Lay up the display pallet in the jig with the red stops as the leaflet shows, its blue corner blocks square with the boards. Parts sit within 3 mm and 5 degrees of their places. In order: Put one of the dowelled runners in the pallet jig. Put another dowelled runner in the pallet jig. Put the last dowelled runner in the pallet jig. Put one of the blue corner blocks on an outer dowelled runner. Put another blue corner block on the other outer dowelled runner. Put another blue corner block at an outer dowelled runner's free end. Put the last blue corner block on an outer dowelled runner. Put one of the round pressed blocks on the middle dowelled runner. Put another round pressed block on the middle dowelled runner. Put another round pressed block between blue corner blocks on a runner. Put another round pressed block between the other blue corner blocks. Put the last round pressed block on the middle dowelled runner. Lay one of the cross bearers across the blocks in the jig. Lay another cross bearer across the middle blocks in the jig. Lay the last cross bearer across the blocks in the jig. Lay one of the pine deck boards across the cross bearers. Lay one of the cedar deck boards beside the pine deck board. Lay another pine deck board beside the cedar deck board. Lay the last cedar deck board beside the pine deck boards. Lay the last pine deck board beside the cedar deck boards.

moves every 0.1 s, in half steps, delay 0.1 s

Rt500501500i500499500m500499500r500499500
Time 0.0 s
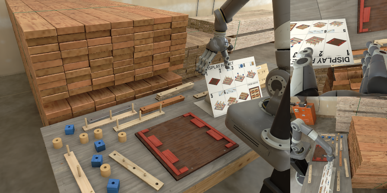C529 R598613534500600500407500464152t500408676i530590678m500590678r470591678e613492451

R492492487t500509500i500491500m500491500r500491500
R476482467500502500500t500512500i500488500m500488500r500488500
R461470444500506500500t500511500i500489500m500489500r500489500
R447460425500508500500t500508499i500490499m500490499r500489499
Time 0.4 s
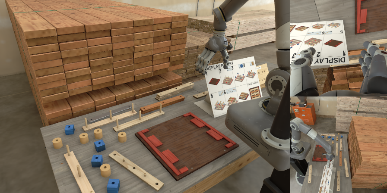C529 R595611530500600500406500465144t500415677i530582679m500582679r470582679e613491448

R441454416500506500500t500507499i500489499m500489499r500489499
R437450411498506499500t500507500i500489500m500489500r500489500
R437450408498508499500t500507500i500488500m500488500r500488500
R435450410497508501500t500507499i500488500m500488500r500487500
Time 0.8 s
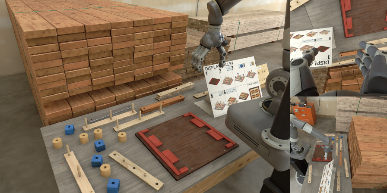C529 R581600510500600501404501471119t500425676i530567678m500567678r470568678e616486431

R435450410497508501500t500508499i500488500m500488500r500488500
R435452410497508501500t500509499i500488500m500488500r500488500
R435452407497508501500t500509500i500488500m500488500r500487500
R435450407497508501500t500510500i500488500m500488500r500488500
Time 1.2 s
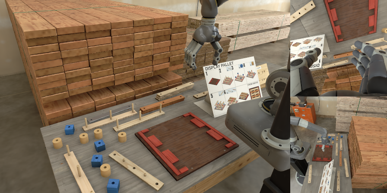C529 R568591492500600501403500476099t500433676i530555678m500555678r470555678e622485417

R434448409497508501500t500511500i500488500m500488500r500488500
R434450409497506501500t500511500i500488500m500488500r500488500
R435452410497506501500t500511500i500488500m500488500r500488500
R434450412499508502500t500512500i500488500m500488500r500488500
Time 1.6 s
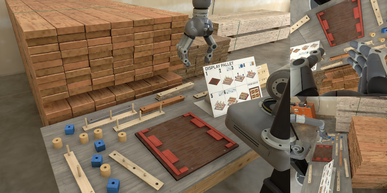C529 R552578469500600501402500483071t500445676i530539678m500539678r470539678e627485410

R440454418497508501500t500512500i500488500m500488500r500488500
R447460428497506501500t500512500i500495500m500495500r500495500
R459470443497504501500t500512500i500495500m500495500r500495500
R469476457t500512500i500497500m500497500r500497500
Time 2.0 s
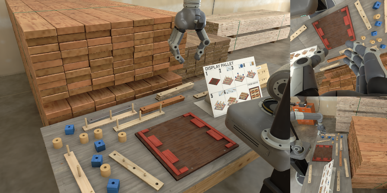C529 R539568452500600501401500488047t500458676i530528678m500528678r470528678e627485408

R479486474500502500500t500512500
R492494490t500501500i500499500m500499500r500499500
Rt500505499i500496499m500496499r500496499
Rt500504500i500499500m500499500r500499500
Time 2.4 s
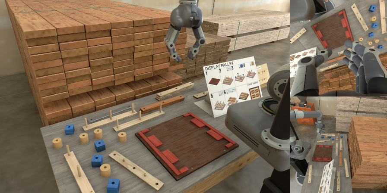C529 R536566447500600501401501489035t500467676i530525678m500525678r470525678e626485408

hold
Rt500504500 B500500498
Rt500504499i500498500m500498500r500499500 B500500493
Rt500502500i500501500m500501500r500501500 B500500484
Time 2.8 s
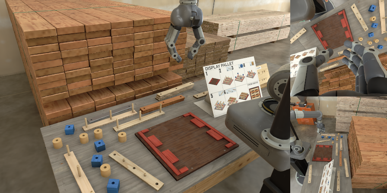C529 R536566447500600501401500490029t500472676i530524678m500524678r470524678e626485408

B500500474
Ri500501500m500501500 B500500465
B500500457
R502500501 B500500449
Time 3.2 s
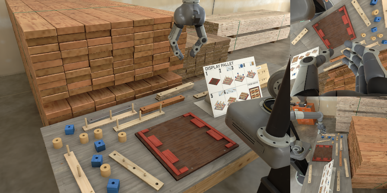C529 R541566455500600501400500499028t500473676i530525678m500525678r470524678e627485408

B500500443
B500500437
B500500432
R502500501 B500500427
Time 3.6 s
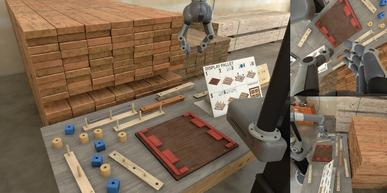C529 R552566471500600500401500517028t500473676i530525678m500525678r470525678e628485409

B500500425
B500500423
B500500421
B500500420
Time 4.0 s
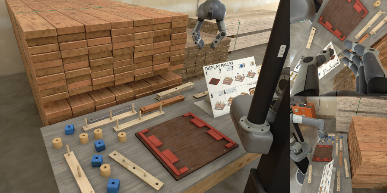C529 R571566487500600500408500540028t500473676i530525678m500525678r470525678e630485409

B500500421
B500500423
B500500427
B500500431
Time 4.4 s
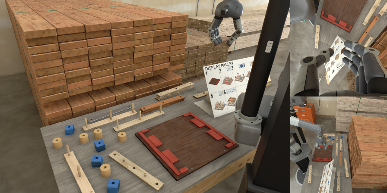C529 R594566499500600500421500561028t500473676i530525678m500525678r470525678e632485408

B500500436
B500500441
B500500448
B500500456
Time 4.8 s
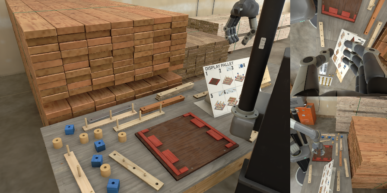C529 R613566504500600500434500575028t500473676i530525678m500525678r470525678e633485408

B500500464
R497500501 B500500472
B500500481
B500500490
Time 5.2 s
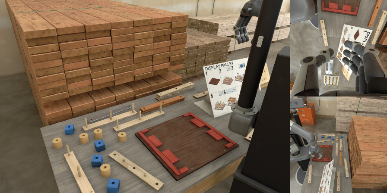C529 R623566505500600500441500581028t500473676i530525678m500525678r470525678e634485407

B497500498
B488500501
B476500501
R495498494500500500500 B464500501
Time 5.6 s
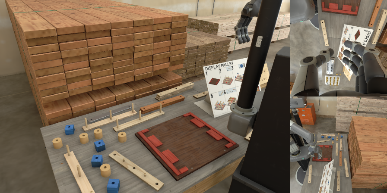C529 R623566503500600500443500582028t500473676i530525678m500525678r470525678e633485406

B455500502
B447500502
B441500502
B438500501
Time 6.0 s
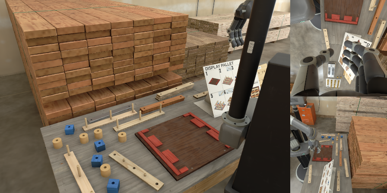C529 R608566486500600500443500582028t500473676i530525678m500525678r470525678e620485391

B438500501
B441500501
B446500501
B453500501
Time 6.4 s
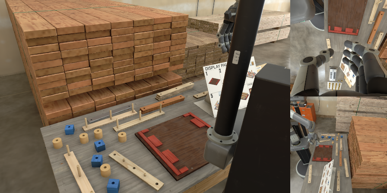C529 R590566465500600500442500582028t500473676i530525678m500525678r470525678e603485370

B463500501
B475500501
B487500501
B497500503
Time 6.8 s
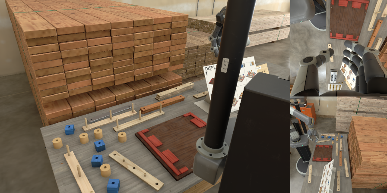C529 R580566454501600500442500581028t500473676i530525678m500525678r470525678e592485357

B501500510
B501500520
B500500531
B500500540
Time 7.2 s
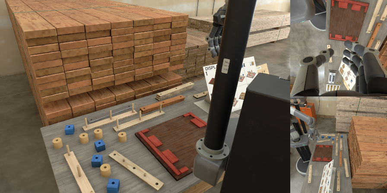C529 R576566454500600500439500579028t500473676i530525678m500525678r470525678e591485357

B500500549
R500500500 B500500556
B500500563
B500500569
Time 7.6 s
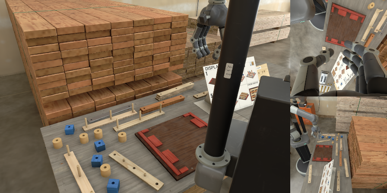C529 R560566451500600500427500568028t500473676i530525678m500525678r470525678e590485357

B500500573
R500500500 B500500576
B500500577
R498498499 B500500578
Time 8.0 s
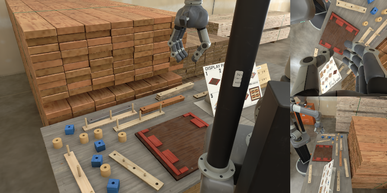C529 R537566442500600500413500549028t500473676i530525678m500525678r470525678e588485358

B500500577
R500500500 B500500575
B500500570
B500500566
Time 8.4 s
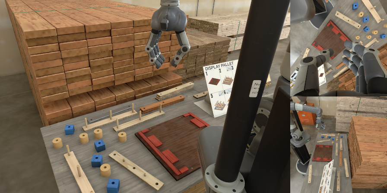C529 R517566427500600500404500528028t500473676i530525678m500525678r470525678e586485358

B500500559
R502500501 B500500552
B500500544
B500500535
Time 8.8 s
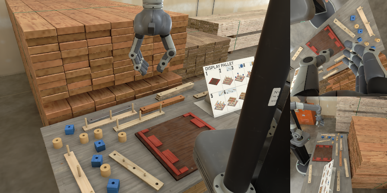C529 R504566414500600500401500510028t500473676i530525678m500525678r470525678e585485358

B500500526
R502500501 B500500515
R503500502
hold
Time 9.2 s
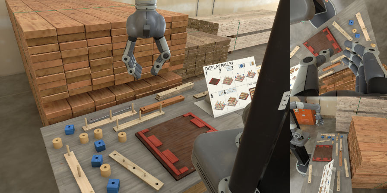C529 R500566408500600500400500504028t500473676i530525678m500525678r470525678e584485358

hold
hold
R498504499
R485520497500496500500
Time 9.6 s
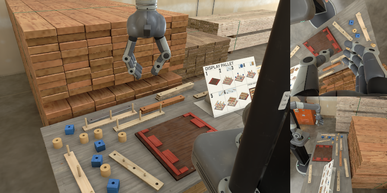C529 R501566409500600500400500504028t500473676i530525678m500525678r470525678e584485358

R469540496501490503500
R451562493501486503500
R439576490499484504500
R435582489499482504500
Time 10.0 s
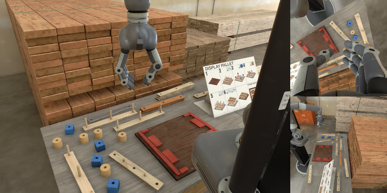C529 R493577408499600500400499496028t500473676i530525678m500525678r470525678e580485363

R433586488501480506500
R431588487500480507500
R431586487498480506500
R431586487498480506500
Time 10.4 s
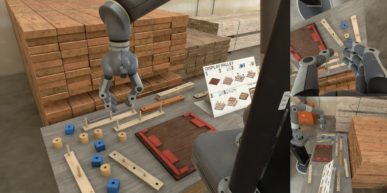C529 R477596405497600499402497481028t500473676i530525678m500525678r470525678e567486376

R430588489500480507500
R431588487500480507500
R431586487500480507500
R432586490499480509500
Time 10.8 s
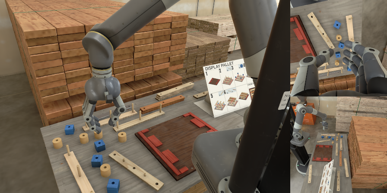C529 R464613403495600498405494468028t500473676i530525678m500525678r470525678e551493388

R432588490497480508500
R432588490498480506500
R433584488498482506500
R441574491498484506500
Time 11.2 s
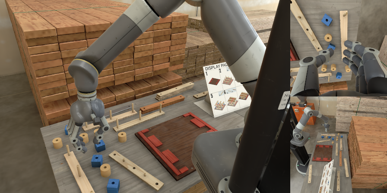C529 R447635400492600495413490453028t500473676i530525678m500525678r470525678e534505398

R451564493499486504500
R462550496501488506500
R470538494499492504500
R484518499
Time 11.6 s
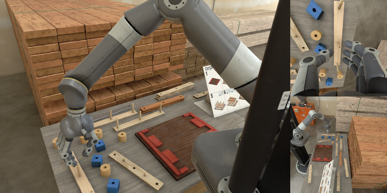C529 R436648398490599493418488444028t500473676i530525678m500525678r470525678e521517403

hold
R500498500
R501500498
R500504500
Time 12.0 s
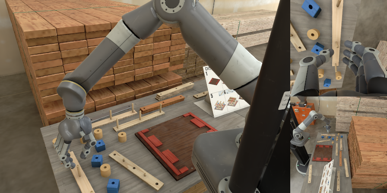C529 R435650398489599492418487444028t500473676i530525678m500525678r470525678e520519404

R502520501
R503540499501500503500
R501552498
R501554498
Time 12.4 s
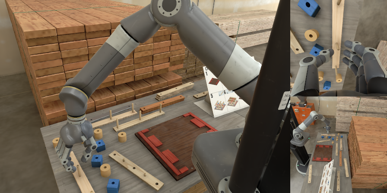C529 R435656398488599493418486444028t500473676i530525678m500525678r470525678e518521404

R500544500
R502530501
R502514501
hold
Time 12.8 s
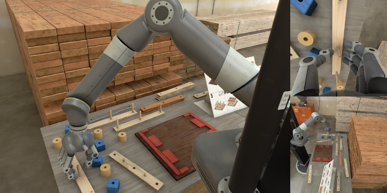C529 R435665398488599493418486444028t500473676i530525678m500525678r470525678e514527405

R500500500
hold
Rt500504500i500496500m500496500r500496500
Ri500495500m500495500
Rt500504500i500495500m500495500r500496500
Rt500504500i500495500m500495500r500495500
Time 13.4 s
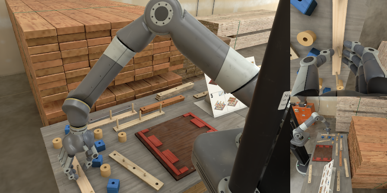C529 R435665398488599493419486444025t500475676i530523678m500523678r470523678e514527405

Rt500504500i500495500m500495500
Rt500504500i500495500m500495500r500495500
Rt500504500i500495500m500495500r500495500
Rt500504500i500495500m500495500r500495500
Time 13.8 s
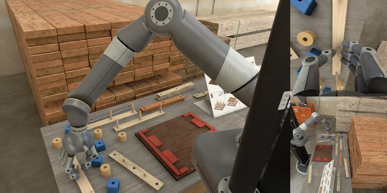C529 R435665398488599493419486444014t500480676i530516678m500517678r470518678e514527405

Rt500504500i500495500m500495500r500495500
Rt500504500i500495500m500498500r500495500
Rt500499500i500495500m500500499r500495500
Ri500496500m500500499r500495500
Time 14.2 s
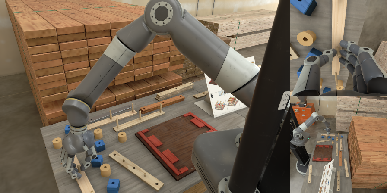C529 R435665398488599493419486444007t500483676i530511678m500513679r470512678e514527405

Rt500504498i500499499m500496498r500499499
Rt500512496i500496498m500492498r500497498
Rt500518492i500493496m500488496r500494496
Rt500518492m500487496r500493497
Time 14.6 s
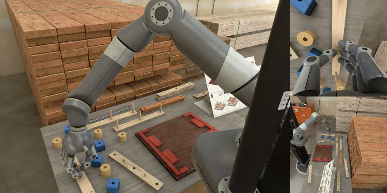C529 R435665398488599493419486444006t500484675i530507677m500514678r470508677e514527405

R500496500i500495498m500485495
R503480502t500513494m500484494
R510460507500504500500t500510496r500500501
R525444520499512502500t500504499i500503501m500485494r500503502
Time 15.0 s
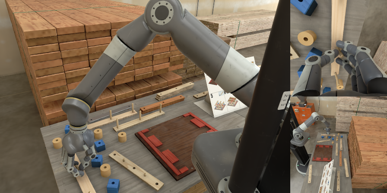C529 R435663399488599493419486444004t500489673i530501674m500516680r470501674e515526405

R544438535499520502500t500502500i500504502r500504502
R566450552498530499500t500505498i500503501m500485494r500502500
R578470563498536499500t500508497i500500501m500485494
R582486568500538500500t500511495i500498499m500485494r500498499
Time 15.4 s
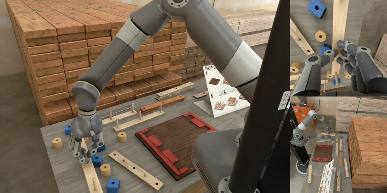C529 R445651406486599494411485457005t500487675i530503676m500515679r470504676e526515405

R585496567500538500500t500513494i500497498m500484493r500497499
R585498567500538500500t500514494i500496498m500482493
R584498569500538500500
R584500569500538500500m500481492r500498499
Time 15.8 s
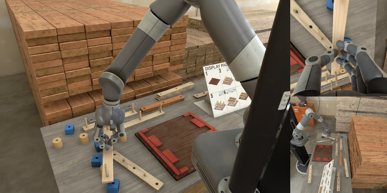C529 R463649421484599499402484485004t500488674i530501674m500515679r470502675e538507407

R583500566500538500500
R583498566500540500500i500499500m500479491
R585498567500540500500
R584500569500538500500
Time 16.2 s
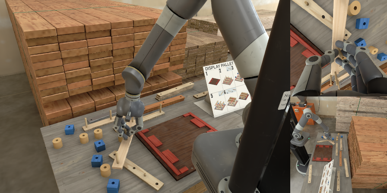C529 R482649437484599503403483515004t500489674i530499674m500516680r470500674e547502408

R582500568500538500500
R583498566500538500500
R583498566500538500500
R585500567501538498500
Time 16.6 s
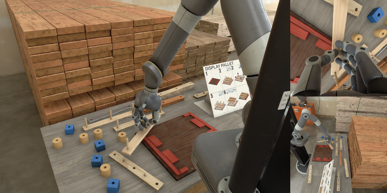C529 R501649452485598508412483543004t500489674i530498674m500516680r470500674e555500410

R582500568503538499500
R580500567502538501500
R581502565502538501500
R573508560501534498500
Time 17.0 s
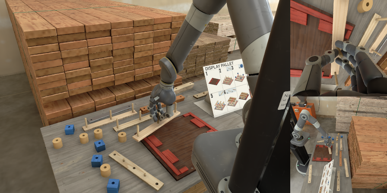C529 R519649467487598513428482567004t500489674i530498674m500516680r470500674e562500413

R558516549501528498500
R541524535502520501500
R527528521502512501500t500512495m500478490
R515518510501506498500
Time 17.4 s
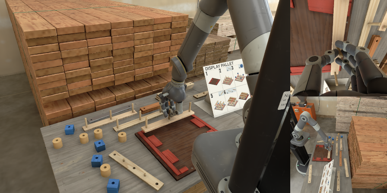C529 R533653478490598515445482581004t500489674i530498674m500516680r470500674e565503418

hold
hold
hold
R500506500502498501500
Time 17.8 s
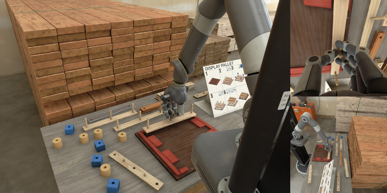C529 R535655480491598516447482583004t500489675i530498674m500515680r470500674e564504420

R499512502503496502500
R500514500504496501500
R500512500503496499500
R498510499
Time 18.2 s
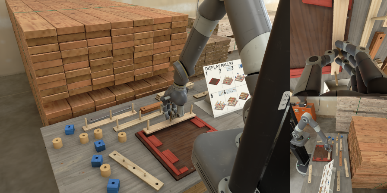C529 R535657480490598518445480581004t500489675i530498674m500515680r470500674e564505421

R500510500
R500510500
R500508500
R499506497t500511495m500477489r500499500
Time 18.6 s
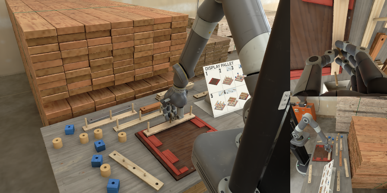C529 R534660480490598518445479581004t500489675i530498674m500515680r470500674e563507423

hold
R497500498
R497500498
R498502499
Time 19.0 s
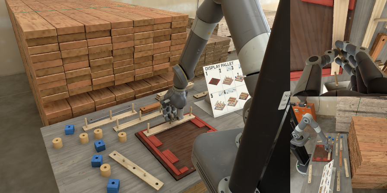C529 R534661480490598518445479581004t500488675i530498674m500515679r470500674e562507423

R500506500
R502506501
R502506501
hold
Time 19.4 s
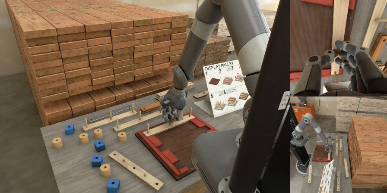C529 R534662480490598518445479581004t500488675i530498674m500515679r470499674e562508424

hold
Rt500508497m500483493
Rt500503499m500494498
Rt500499500i500501500m500501500r500501500
Rt500498500i500503500m500502500r500502500
Rt500496500i500504500m500503499r500504500
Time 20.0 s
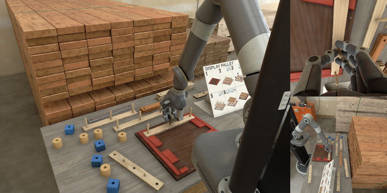C529 R534662480490598518445479581006t500488675i530498674m500517680r470500674e562508424

Rt500495499i500505500m500503499r500505500
Rt500486500i500516502m500510498r500516502
Rt500489501i500517503m500507499r500518503
Rt500491501i500519503m500504499r500518503
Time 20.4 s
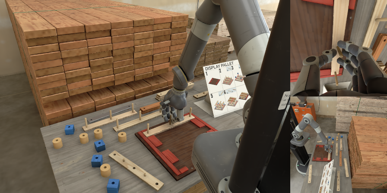C529 R534662480490598518445479581020t500480675i530508675m500523678r470509675e562508424

Ri500512503r500511503
Rr500506502
Ri500503501r500503501
R500496500i500502500
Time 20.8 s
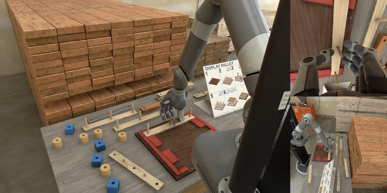C529 R534662480490598518445479581028t500474676i530523678m500525678r470523678e562508424

R500472500
R498442499
R493414500
R481400504
